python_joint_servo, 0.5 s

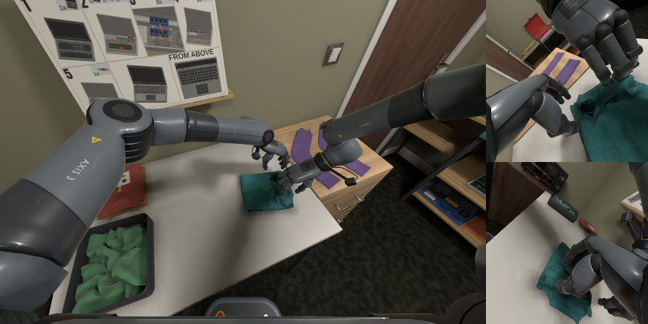R joints 109 53 -143 93 -161 -45 -125, 478 -172 88, -1 15 -99, -13 98 15, 34, tips 17 22 123, 26 72 125, 6 72 124, -15 72 121. L joints 89 21 -100 70 118 -30 -28, 598 -125 83, 1 0 -100, -19 98 0, 52, tips 17 -13 124, 27 -81 125, 6 -82 125, -16 -82 121. Torso joints 737. Base. Head 0 49. Camera 129 0 639, 66 0 -75, 0 -100 0
right.servo_j([1.898, 0.931, -2.503, 1.623, -2.817, -0.780, -2.189])
right.gripper.move(0.034)
right.move_thumb(0.017, 0.022, 0.123)
right.move_index(0.026, 0.072, 0.125)
right.move_middle(0.006, 0.072, 0.124)
right.move_ring(-0.015, 0.072, 0.121)
left.servo_j([1.546, 0.373, -1.740, 1.228, 2.052, -0.519, -0.492])
left.gripper.move(0.052)
left.move_thumb(0.017, -0.013, 0.124)
left.move_index(0.027, -0.081, 0.125)
left.move_middle(0.006, -0.082, 0.125)
left.move_ring(-0.016, -0.082, 0.121)
torso.move(0.737)
base.move(0.000, 0.000, 0.000)
head.move(0.000, 0.849)

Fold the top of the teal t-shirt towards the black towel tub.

right.servo_j([1.823, 0.913, -2.465, 1.561, -2.812, -0.796, -2.213])
right.move_thumb(0.017, 0.022, 0.124)
right.move_middle(0.006, 0.073, 0.125)
left.servo_j([1.517, 0.328, -1.733, 1.178, 2.071, -0.530, -0.557])
left.gripper.move(0.062)
left.move_thumb(0.017, -0.008, 0.124)
left.move_index(0.027, -0.086, 0.125)
left.move_middle(0.006, -0.086, 0.125)
left.move_ring(-0.016, -0.086, 0.121)
